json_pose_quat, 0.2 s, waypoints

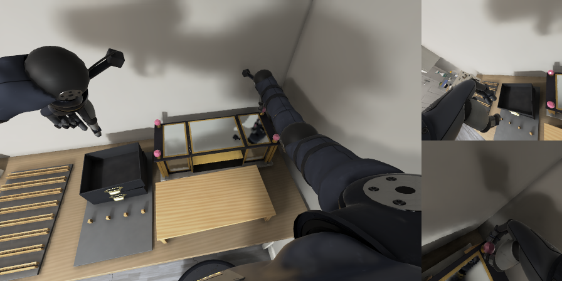R 625 -551 203, -2 10 -99, 23 -97 -10, 20, tips 13 29 124, 23 65 125, 6 64 124, -10 42 56, -22 42 51. L 530 101 475, 0 0 -100, -87 -50 0, 29, tips 15 -25 124, 24 -68 125, 7 -69 125, -10 -40 66, -21 -39 60. Base. Head -25 52. Camera 118 -32 827, 56 -26 -79, -43 -90 0
{"right": {"position": [0.625, -0.551, 0.203], "rotation": [0.052, -0.992, -0.117, 0.005], "gripper": 0.020, "thumb": [0.013, 0.029, 0.124], "index": [0.023, 0.065, 0.125], "middle": [0.006, 0.064, 0.124], "ring": [-0.010, 0.042, 0.056], "little": [-0.022, 0.042, 0.051]}, "left": {"position": [0.530, 0.101, 0.475], "rotation": [0.001, -0.866, 0.499, 0.003], "gripper": 0.029, "thumb": [0.015, -0.025, 0.124], "index": [0.024, -0.068, 0.125], "middle": [0.007, -0.069, 0.125], "ring": [-0.010, -0.040, 0.066], "little": [-0.021, -0.039, 0.060]}, "base": [0.000, 0.000, 0.000], "head": [-0.442, 0.907]}

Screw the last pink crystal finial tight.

{"right": {"position": [0.626, -0.552, 0.204], "rotation": [0.047, -0.905, -0.422, 0.022], "gripper": 0.037, "thumb": [0.014, 0.020, 0.124], "index": [0.024, 0.072, 0.125], "middle": [0.006, 0.072, 0.125], "ring": [-0.010, 0.039, 0.059], "little": [-0.022, 0.041, 0.054]}, "left": {"position": [0.530, 0.101, 0.474], "rotation": [0.000, -0.867, 0.499, 0.002], "index": [0.023, -0.068, 0.125], "middle": [0.006, -0.068, 0.125], "ring": [-0.010, -0.039, 0.065]}, "base": [0.000, 0.000, 0.001]}
